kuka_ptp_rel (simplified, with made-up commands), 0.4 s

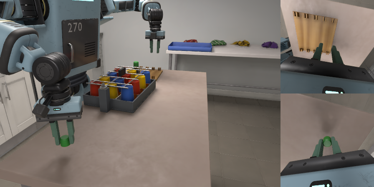R joints 101 70 -121 92 -90 62 -104, 407 -489 50, 0 0 -100, -82 -58 0, 26. L joints 119 74 -123 125 -92 77 -35, 334 354 156, 0 -1 -100, 100 10 0, 30. Torso joints 516. Base. Camera 817 -834 386, -41 83 -37, 90 44 -1

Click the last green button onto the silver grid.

R: PTP_REL {A1 2.86, A2 -1.05, A3 2.69, A4 14.84, A5 -4.56, A6 5.63, A7 16.55}
R: GRIP(0.5)
